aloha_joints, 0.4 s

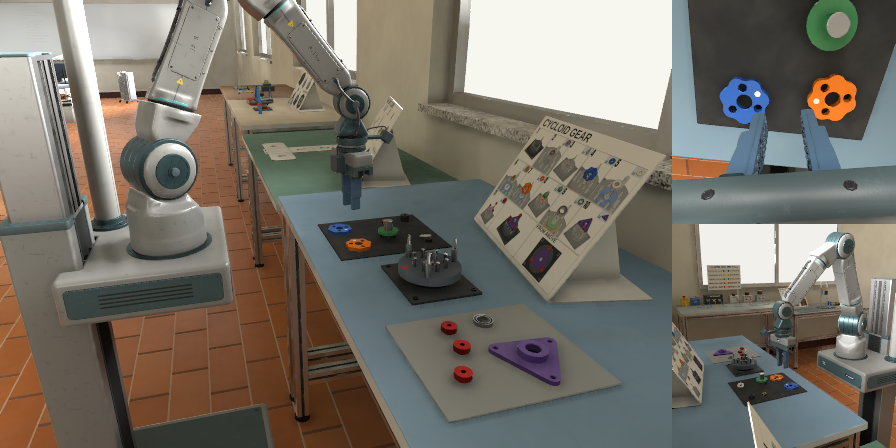R joints -28 20 -24 124 12 39 -17, 458 47 91, 0 0 -100, 21 -98 0, 28. Torso joints 487. Base. Camera 150 -956 441, 24 90 -36, 96 -26 -1
[-0.490, 0.343, -0.425, 2.158, 0.216, 0.678, -0.291, 0.25, 0.487, 0.000, 0.000, 0.000]

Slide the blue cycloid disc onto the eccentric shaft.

[-0.587, 0.368, -0.402, 2.195, 0.239, 0.616, -0.222, 0.25, 0.486, 0.000, 0.000, 0.000]
